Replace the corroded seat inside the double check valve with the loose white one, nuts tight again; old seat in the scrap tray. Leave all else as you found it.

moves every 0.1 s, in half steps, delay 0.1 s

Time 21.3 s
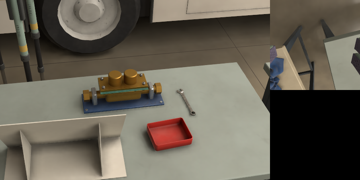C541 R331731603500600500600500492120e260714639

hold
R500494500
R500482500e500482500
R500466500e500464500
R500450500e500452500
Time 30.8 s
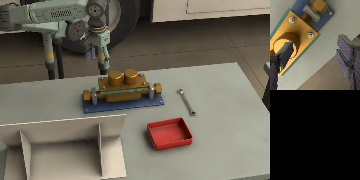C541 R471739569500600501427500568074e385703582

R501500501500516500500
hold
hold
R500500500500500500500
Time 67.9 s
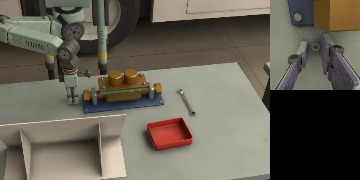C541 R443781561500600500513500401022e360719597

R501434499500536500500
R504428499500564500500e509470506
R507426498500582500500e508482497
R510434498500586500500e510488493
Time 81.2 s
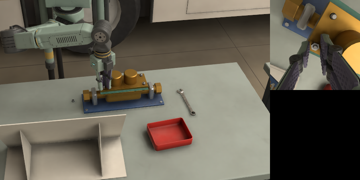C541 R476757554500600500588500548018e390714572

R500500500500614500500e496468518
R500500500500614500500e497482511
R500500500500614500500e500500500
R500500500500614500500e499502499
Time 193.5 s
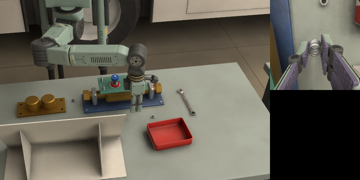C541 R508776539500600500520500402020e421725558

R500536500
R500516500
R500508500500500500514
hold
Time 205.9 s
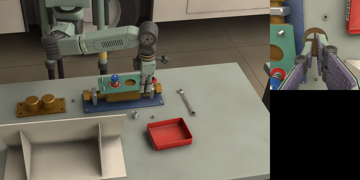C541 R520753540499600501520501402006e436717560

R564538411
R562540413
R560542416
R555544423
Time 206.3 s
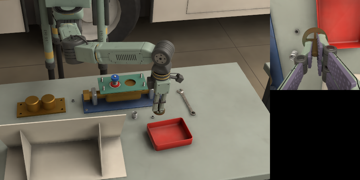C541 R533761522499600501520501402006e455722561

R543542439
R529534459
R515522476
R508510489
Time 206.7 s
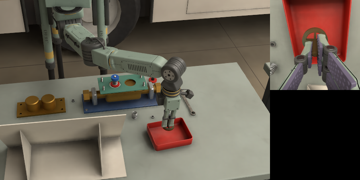C541 R539768513500600500520501402006e469726565

hold
hold
hold
R500514500
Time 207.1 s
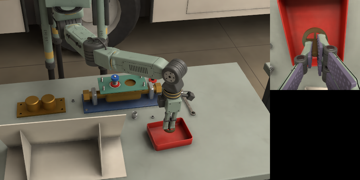C541 R540768512500600500520500402006e469726565

R500530500
R500542500
R500542500
R500534500
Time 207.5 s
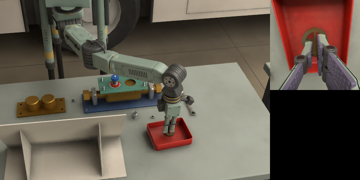C541 R540775512500600500520500402006e467729564

R500524500
R500512500
R500504500500500500517
hold
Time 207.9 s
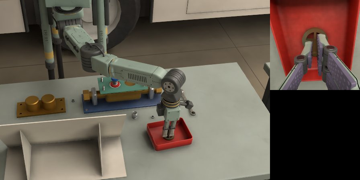C541 R540779512500600500520500402007e466731563

hold
hold
R500500500
hold
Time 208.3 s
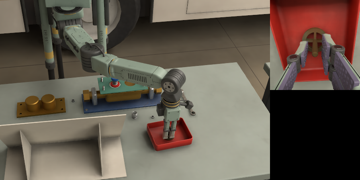C541 R540779512500600500520500402024e466731563

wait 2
R500486500
R500470500
R500452500
R499446501
R490438499
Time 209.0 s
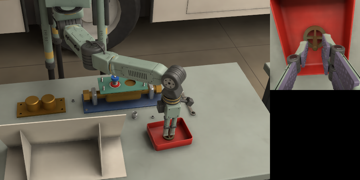C541 R540772512500600500520500402024e468727565

R477434498500504500500
R452430492500508500500
R428432488500514500500
R408438486500522500500
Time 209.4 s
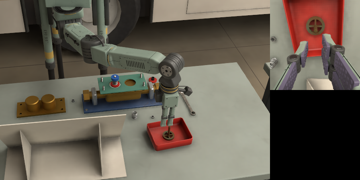C541 R533758511500600500516500401024e461720564

R402448486501528499500
R398456485503534500500
R395460485501538501500
R392464485501540501500
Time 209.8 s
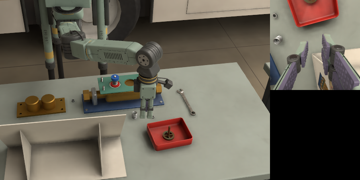C541 R512747508501600500495500400024e443715561

R392468485501540501500
R391470483500538500500
R391474483500538500500
R389476485501538501500
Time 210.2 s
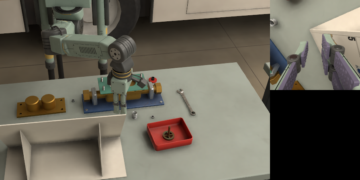C541 R490741505500600499468499405024e425711562

R388478483501540501500
R388482483501540501500e434498514
R388484483500538500500
R389488485500538500500
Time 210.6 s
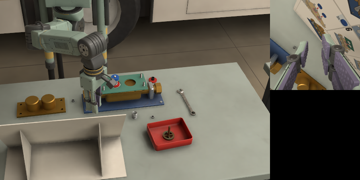C541 R467736502500600500442500418024e411710565

R389490485501538501500
R388492483501538501500
R387496482500540500500
R389498485500538500500
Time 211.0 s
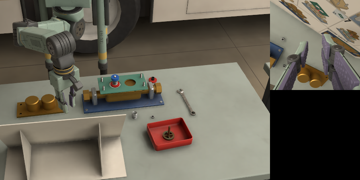C541 R444734498500600500422500437024e399709570

R388502483500538500500
R389506485501538501500
R388512483500538503500
R388516483499538501500
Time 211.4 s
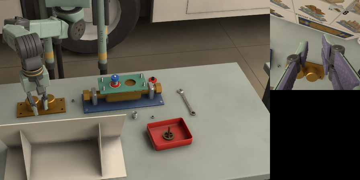C541 R421735495500600501408501461024e391709573

R391520483500538500500
R392528485500540500500
R392538485499540501500
R399548486499536501500
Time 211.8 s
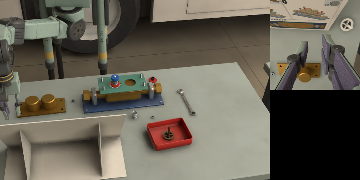C541 R398740492501600500401501488024e386712575

R405560486501534501500
R422574488501528501500
R438586490499522501500
R459586494499514501500
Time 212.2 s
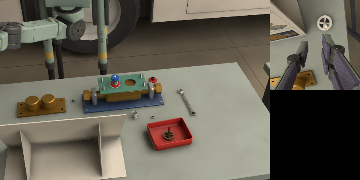C541 R380754489500600501401500511024e381720575

R479572496
R493546499500502500500
R497522500
hold
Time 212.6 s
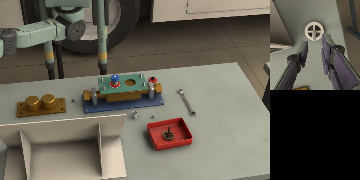C541 R375766488500600500401500516024e377725576

R500500500
hold
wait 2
R503516497
R506534497
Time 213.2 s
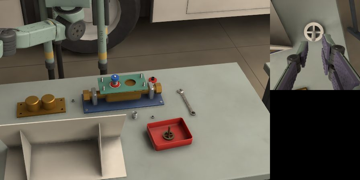C541 R375768488500600500401500516024e377725576

R504546499
R500548500
R499542501
R500534500
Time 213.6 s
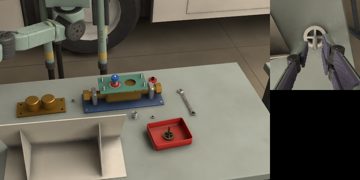C541 R376777488500600500401500516024e375730577

R501520499
hold
R500500500
R500500500500500500476
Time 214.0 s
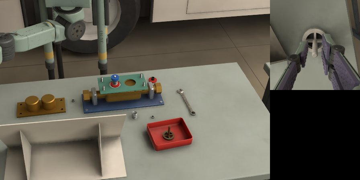C541 R376780488500600500401500516024e374731577

R500500500
hold
hold
hold
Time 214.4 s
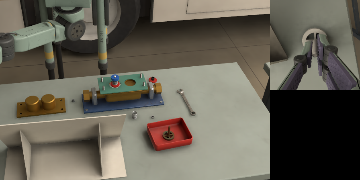C541 R376780488500600500401500516007e374731577

hold
hold
hold
hold
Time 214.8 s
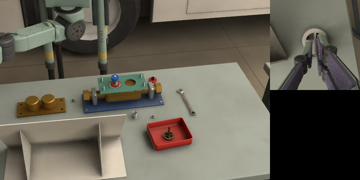C541 R376780488500600500401500516006e374731577

hold
R500482500
R501460501
R509432508499498501500
R520418517500494500500
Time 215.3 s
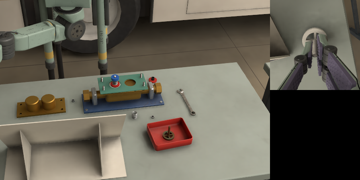C541 R376772489500600500401500515006e375727578

R534412531500486500500
R550416543500478500500
R562426554500468500500
R572432558501462499500
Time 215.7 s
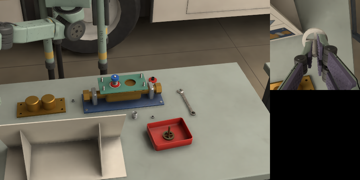C541 R386755497500600499400500500006e372718583

R576444562503458500500
R579452562503458500500
R583456564501456499500
R587458565503456497500e496490513
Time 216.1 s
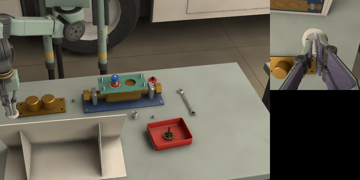C541 R402744509499600499404499471006e370713589

R589464564501456499500
R589470561501458499500
R589474561503458500500
R593476562503456500500
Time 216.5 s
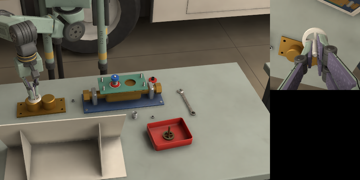C541 R420737522499600499417499444006e371710590

R596478562501456499500
R597480561501456499500
R594484558501458499500
R597488558501458499500
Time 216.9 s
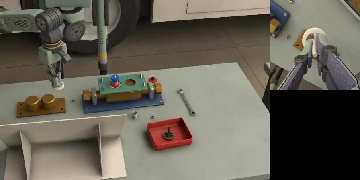C541 R440733535499600499439499421006e375708587

R600492558501456499500
R600496555501458499500
R600498552501458499500
R598502551501458499500
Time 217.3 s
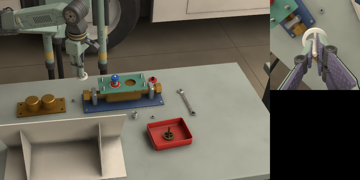C541 R460732546499600500465499406006e384706580

R603508552501456499500
R600514549501458499500
R601522548501458499500
R598528545500460500500
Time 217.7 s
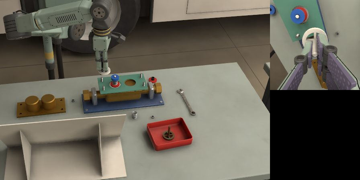C541 R481735557500600500496500400006e398705572

R594540541500464500500
R587554537500470497500
R565568527500480497500
R546574519500488497500
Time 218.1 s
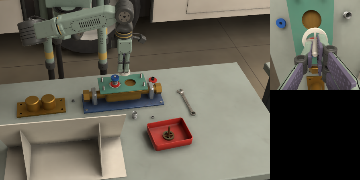C541 R499745565499600500518500402006e412708566

R523560508
R509542503500498500500
R500522500
R500510500
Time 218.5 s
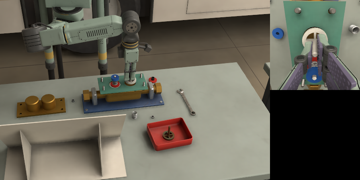C541 R502755566499600500520500402006e414712564

hold
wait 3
R497502500
R497506500
R497510500
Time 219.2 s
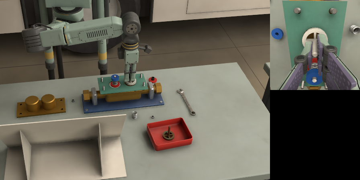C541 R502756566500600500520500402006e413713564

R500510500
R501510501
R501508501
R500506500
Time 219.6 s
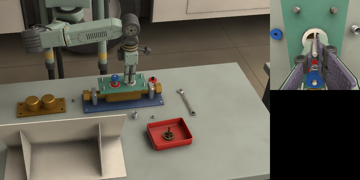C541 R502758566500600500520500402006e413713563

hold
hold
hold
R500504500
R500506500
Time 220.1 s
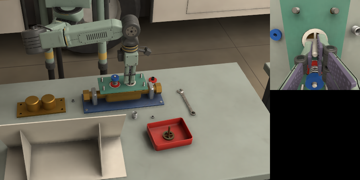C541 R502758566500600500520500402006e413714563

R500506500
R500504500501500499517
hold
R500500500
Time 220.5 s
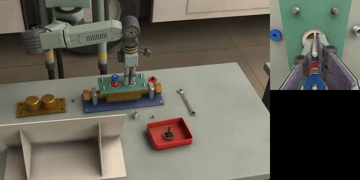C541 R502759566500600500520500402012e413714563

hold
hold
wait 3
R500488500
R500472500
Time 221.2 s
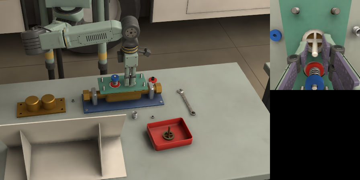C541 R502759566500600500520500402024e413714563

R500456500
R501450501
R504452504
R509456511
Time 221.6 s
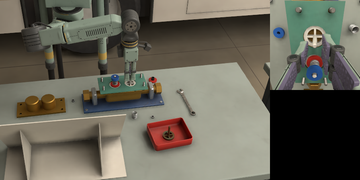C541 R502750566500600501520500402024e414710565

R522470527
R536484546499500501503
R553504563
R562518574500500500504
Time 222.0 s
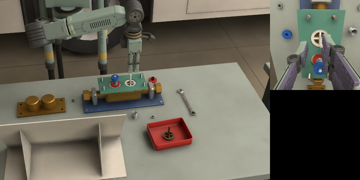C541 R507745573500600500520500402026e422705566

R562534577e572518486
R559544574e576536479
R558560570e572536483
R552570564
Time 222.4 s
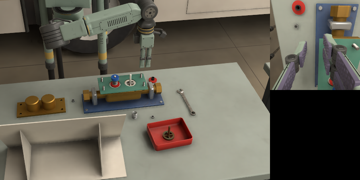C541 R520752588500600500520500402028e437710563

R542580552
R532584539
R519578524
R509560511
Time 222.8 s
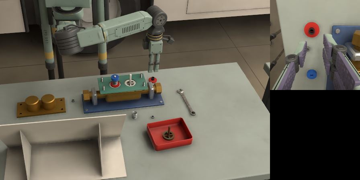C541 R528769599499600500520500402028e446715562

R503536503
R501516501
R500504500
hold
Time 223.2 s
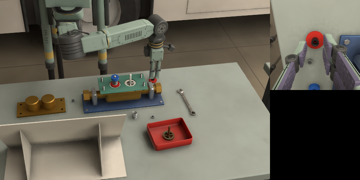C541 R529776600500600500520500402028e447717561

hold
R500512500
R500524500
R500528500
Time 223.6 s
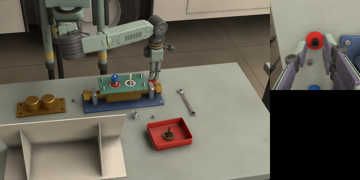C541 R529778599500600500520500402028e447718561

R501524501
R500514500
R500506500
hold
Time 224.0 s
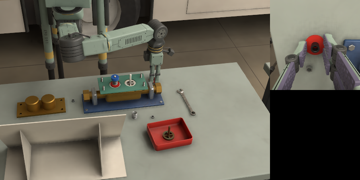C541 R529781599500600500520500402028e447719561

R500500500500500500480
hold
hold
hold
hold
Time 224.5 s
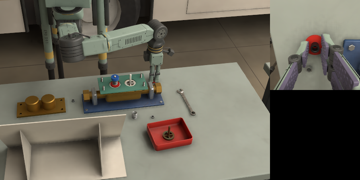C541 R529781599500600500520500402013e447719561

hold
hold
R500500500500500500495
hold
hold
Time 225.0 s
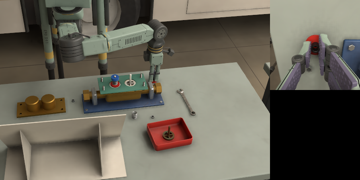C541 R529781599500600500520500402012e447719561

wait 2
R500476500
R499450499
R494422492
R487410485
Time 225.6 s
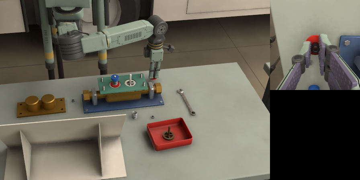C541 R528772599500600500520500402012e446715562

R477404472
R468406461
R458416445
R451428436
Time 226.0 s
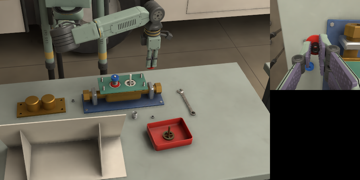C541 R522753591500600500520500402012e437708564

R445448427
R439460422e436508497
R438476420e438516495
R441490426
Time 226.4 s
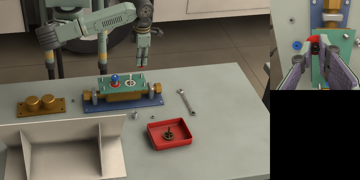C541 R510744576501600500520500402012e425710563

R454504441
R471512461
R486512480
R494506492
